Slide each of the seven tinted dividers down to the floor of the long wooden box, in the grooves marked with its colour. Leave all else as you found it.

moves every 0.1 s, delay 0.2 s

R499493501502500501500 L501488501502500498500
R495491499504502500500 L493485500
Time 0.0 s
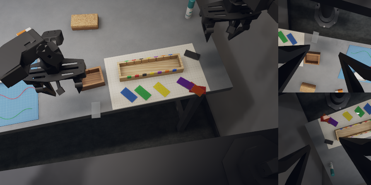C564 R556641366501600498401501484066 L445654329498600499401498485066

R489488495506505498500 L479479498502499498500
R479492490509511494500 L461472497502500498500
R468501486512518489500 L444465497503500498500
R461511483515523486500 L433466496503501498500
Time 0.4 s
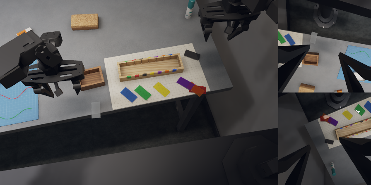C564 R554641366503600500401503489066 L443654327497600498401497485066

R458517482519526484500 L430470493503502498500
R458523482522526485500 L436474491503501497500
R459528484525525487500 L447477491503499497500
R460530484528523490500 L462481493503498498500
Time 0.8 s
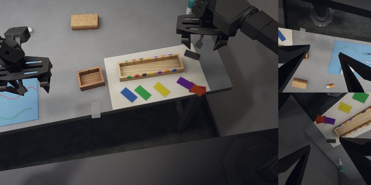C564 R541647360523596514405519524066 L420647326497600498401497487066

R461533484530521493500 L477485495503498498500
R462536484531518495500
R462541485531515497500
R463544487528511499500 L497489500
